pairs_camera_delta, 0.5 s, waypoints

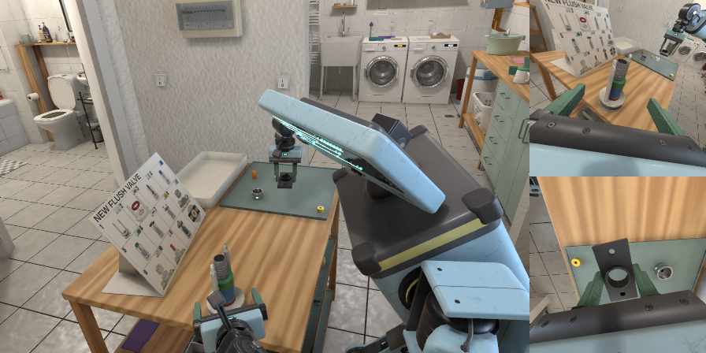R 77 6 1280, 5 88 47, -99 -3 15, 51. L -80 265 743, -22 -16 96, 97 -18 19, 110. Base. Camera 1553, -6 -88 -47

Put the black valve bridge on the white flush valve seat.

R: position x=-76 y=+55 z=-176 rotation rx=-0.3 ry=+3.2 rz=+1.3 grip=-11 | L: position x=+0 y=+0 z=+0 | base forward=+0 left=+0 turn_left=+0.0
